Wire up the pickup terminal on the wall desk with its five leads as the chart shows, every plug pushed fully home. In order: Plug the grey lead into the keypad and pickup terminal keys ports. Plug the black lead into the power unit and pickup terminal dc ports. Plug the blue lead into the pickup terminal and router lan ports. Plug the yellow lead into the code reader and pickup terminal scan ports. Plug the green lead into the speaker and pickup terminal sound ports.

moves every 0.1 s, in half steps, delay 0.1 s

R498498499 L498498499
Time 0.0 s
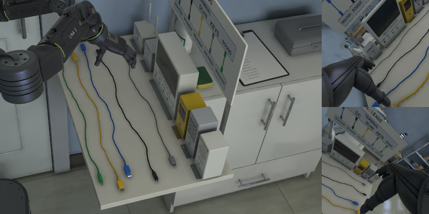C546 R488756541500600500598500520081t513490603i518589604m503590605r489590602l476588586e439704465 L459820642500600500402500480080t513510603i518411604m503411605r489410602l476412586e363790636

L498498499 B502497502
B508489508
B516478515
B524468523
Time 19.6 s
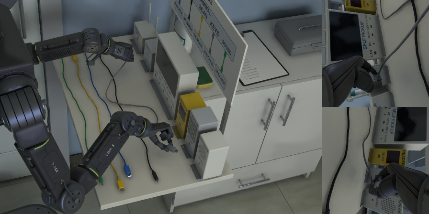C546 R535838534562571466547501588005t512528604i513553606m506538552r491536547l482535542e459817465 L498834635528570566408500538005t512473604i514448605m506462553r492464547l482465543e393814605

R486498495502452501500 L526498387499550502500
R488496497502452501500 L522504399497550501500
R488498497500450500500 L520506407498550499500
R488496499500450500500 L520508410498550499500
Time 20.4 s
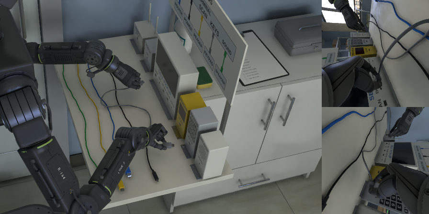C546 R531837535571571503495501600005t513528604i513553606m506538552r491536547l482535542e471804444 L507835601557570543440500580005t512473604i514448605m506462553r492464547l482465543e397811611

R496504495502454501500 L522512421500548500500t503488496e544484513
R506518499502466501500 L527526443497536501500
R513532502502480501500 L529538469497522501500
R514530505500490500500 L522534486
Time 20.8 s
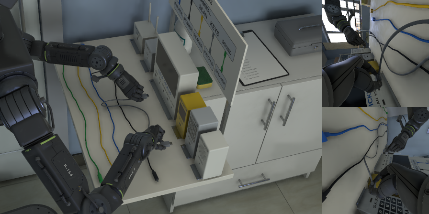C546 R530838535568571521471500596005t513528604i513553606m506538552r491536547l482535542e479794438 L511837588566570527462499593005t513473604i514448605m506462553r492464547l482465543e403809613

Rt501510497i502489497 L512522496500504500500
Rt500507498i501493498m500500501
R497500501t500506498i501494498m500500502r500500501l500499501 L498500499t501492498i500508498
Rm500499503r500500502l501499502 Lt501495499i500505499m500501501r500500501
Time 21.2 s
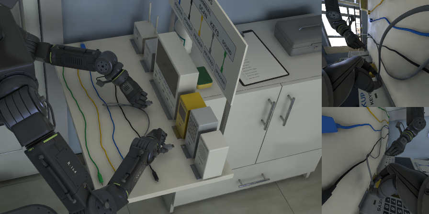C546 R532842536567571524466500594005t513528604i513553606m506538552r491536547l482535542e481793439 L514842586567571524467500594005t513473604i514448605m506462553r492464547l482465543e406809612

Ri501493498 L497498501m500501502l500500501
Lm500501503r500501502l500501502
hold
hold
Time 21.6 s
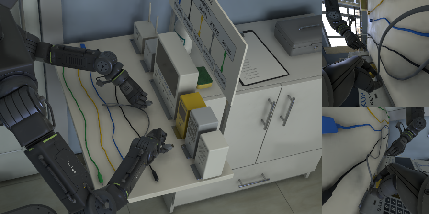C546 R532842536567571524466500594005t512528604i513553605m506537555r491536549l482534544e481793439 L514842586567571524467500594005t513473604i513447606m506463554r492464548l482465544e406809612

hold
R496498502 L496498502
hold
hold
L497500501
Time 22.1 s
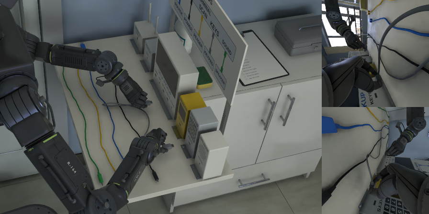C546 R532842536567571524466500594005t512528604i513553605m506537555r491536549l482534544e481793439 L514842587567571524467500594005t513473604i513447606m506463555r492465549l482466545e406809612

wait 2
R513500502 L513500506502502497500
R532500507502498501500 L529500515504502493500
R548500511502496501500 L545500523508504491500t500494498i501506498m500500501r500500501
R557500512502496501500 L552500526510504490500
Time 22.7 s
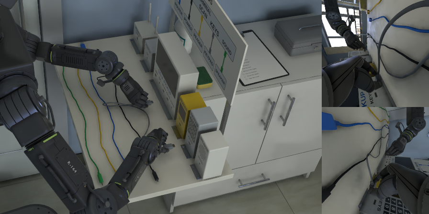C546 R533842537567571524466500594005t512528604i513553605m506537555r491536549l482534544e482792440 L515842587567570524467499594005t513473604i513447606m506463555r492465549l482466545e407808613

R555498511m500500501r500499501l500500501 L552500523508504491500i501507498
R545498511 L543498519t500492498i501508498
R532496510 L531496514t500491498i501509498m500500499r500499499
R522496507 L520498509t500492498i501508498m500500498r500499498l500499499
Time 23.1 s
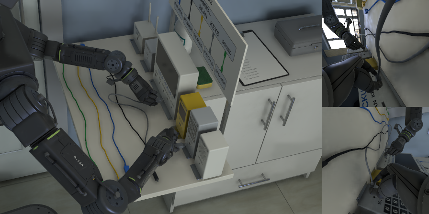C546 R543842539566571526465499594005t512528604i513553605m506537556r491535550l482534545e489789444 L524842591571565525469497595005t513473604i513448605m506463556r492465550l482466545e414806613

R514496505 L514498505t501494499i501506499r500500499
R507498504 L508498503i501506498m499500500l501500500
R503498507 L506498499
R499498509 L503498495m500500501r500500501
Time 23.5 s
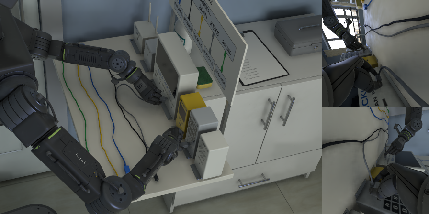C546 R546842540566571526465499594005t512528604i513553606m506537556r491535550l482534545e490788447 L527842592572565526469496595005t512473605i513448606m506463555r492465549l482465544e417805612

R499498509 L504500493
R499500509 L504500493
hold
Rt499507498i501492498 L499498497t499493498
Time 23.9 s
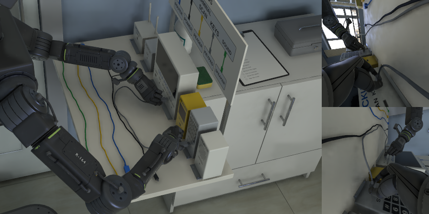C546 R546842541566571526465499594005t514528604i513553606m506537556r491535550l482534545e491789448 L528842592572565526469496595005t514473605i513448605m506463555r492465550l482466545e418805612

Rt498508498i501490498m500500499r500501499l500500499 Lt498492497i501507498
Rt498509498i502489497m500501498r500501498 Lt498490497i501508498m500500499r500500499
Rt498510497i502488496l500501498 Lt498492498i501507498l500499499
Rt498512496i502487496m500501498r500501498 Lt499494499i501506499
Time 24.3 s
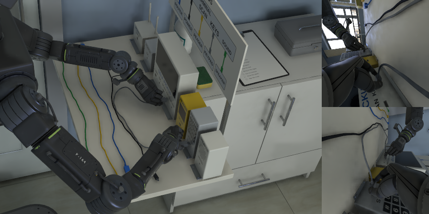C546 R546842541566571526465499594005t514528604i513553606m506537555r491535549l482534545e491789448 L528842591572565526469496595005t513473604i513448605m506463555r492465550l482466545e418805611

Lm500500501l500500501
R499498497t499520493i503481493 L499500502t499490497i502510497l500501501
R503500492t500526489i505474488 L497500508t500485494i503515494m500499500
R507500490i505474487 L499500512t500481492i503519492m500499499r500499499l500500499
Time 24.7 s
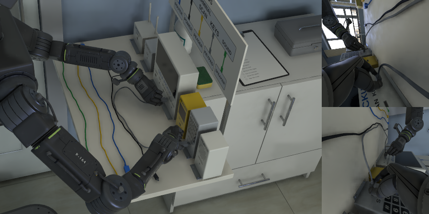C546 R546842541566571526465499594005t514528604i513552606m506538553r491536548l481535543e491789448 L528842591572565526469496595005t513473605i513448606m506463555r492465549l482466545e418805611

R509500494t501526488i505473487 L502500511t500483494i502516494m500499498
R513498499 L508498510t501488496i501511496m500500498r499499498l500499498
R516498501 L513498509t502485495i502514495
R518498502 L515500510t503482494i503517494
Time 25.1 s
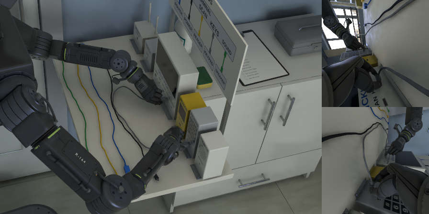C546 R547842540566571526465499593004t512529604i514552606m506538553r491536548l481535543e491788448 L528842593572565526469496595004t511473604i513449605m506462554r492464548l482466544e418805612

Lt502480492i503519492
R516500501 Lt501477491i503522491
Lt501475490i503524489
Lt502474489i504525488
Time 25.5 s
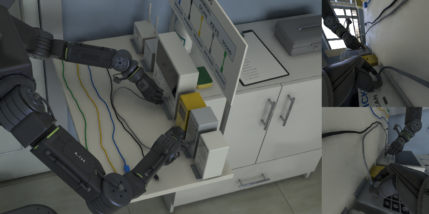C546 R547842540565571526464499593003t513529604i514552606m506538553r491536548l481535543e492788448 L529842593572565525470497595004t513472604i514449605m506462553r491464547l482465543e420804612

hold
L507500504501498498500
hold
L508502506
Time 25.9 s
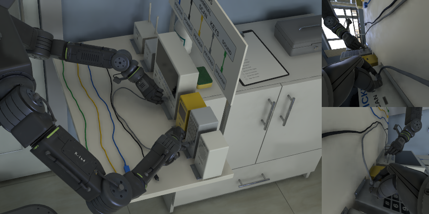C546 R548842540565571526464499593003t513529604i515552606m506538553r491536548l481535543e492788448 L529842593572565525470497595004t514472604i513449605m506462553r491464547l482465543e420804612

hold
L511502505502500501500
L514502507506500502500
L517500507
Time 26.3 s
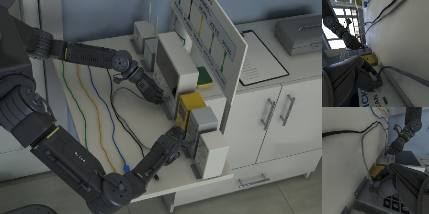C546 R548842540565571526464499593003t513529604i515552606m506538553r491536548l481535543e492788449 L529842593572565526469496595004t514472604i513449605m506462553r491464547l482465543e420804612

Rt503526488r500500499 L516500508506498502500
Lt500474488
hold
hold
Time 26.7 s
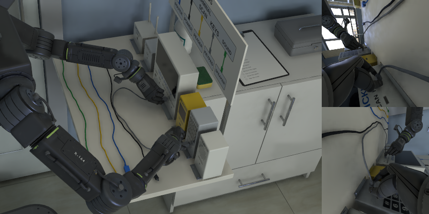C546 R548842540565571526464499593004t513529604i515552606m506538553r492536547l481535543e492788449 L530842593571565528469493595004t514472604i513449605m506462553r491464547l482465543e421804612

hold
R518502502498500499500t503529486i504471485 L518502510503498499500t500471486i506528486
R524502504497500498500t504531484i505469483 L521504512504498501500t500469484i506530484
R530502506495500497500t504532483i505468482 L523504513506500502500i506531483
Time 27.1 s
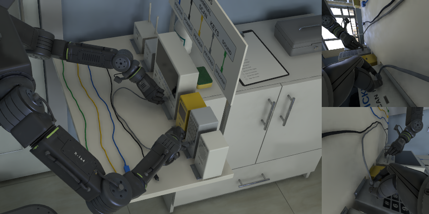C546 R548842540565571526464499593003t513529604i514552606m506538553r492536547l481535543e492788449 L530842593571565528469493595003t514472604i513449605m506462553r491464547l482465543e421804611

R532502507495502497500 L521502512
R525504505 L522502515t503469484i506531483
R527504504t501530485 L522504515503498499500
R525504502498502499500 L522504515
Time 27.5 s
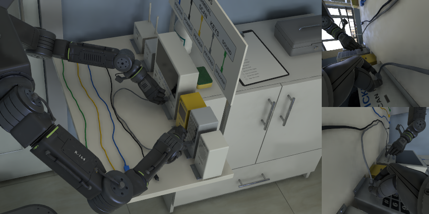C546 R549842541566571525464501593002t516531604i514553606m506538553r492536547l481535543e493787451 L531842594570565529470490595003t515471604i514448605m506462553r491464547l482465543e423803611

Rt501529484
hold
hold
hold
